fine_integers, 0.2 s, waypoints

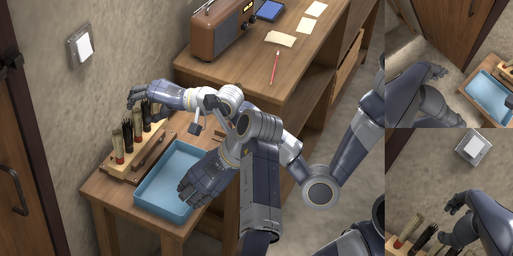R 685 -160 216, 64 -6 -77, 76 -7 64, 43, tips 15 18 124, 24 76 125, 6 76 125, -10 40 66, -21 39 60. L 472 62 287, 15 -56 -81, -61 -70 37, 96, tips 15 12 123, 21 -106 124, 4 -106 125, -13 -107 122, -28 -104 102. Camera 291 884 1264, 17 -69 -71, -97 -24 0
68473,-15953,21635,18894,17216,6291,4298,1492,1780,12441,2355,7565,12521,642,7591,12512,-1005,4028,6622,-2141,3906,6002,47165,6198,28660,24567,-7884,4441,9600,1501,1198,12309,2112,-10569,12423,399,-10623,12529,-1256,-10686,12156,-2816,-10439,10221

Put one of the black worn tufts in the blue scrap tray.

68412,-15834,21516,18917,17209,6344,4246,1508,1864,12486,2353,7573,12519,646,7609,12517,-1011,3995,6602,-2114,3903,6012,47139,6158,28617,24569,-7894,4447,9600,1500,1198,12309,2112,-10569,12423,399,-10623,12529,-1256,-10686,12156,-2816,-10439,10221
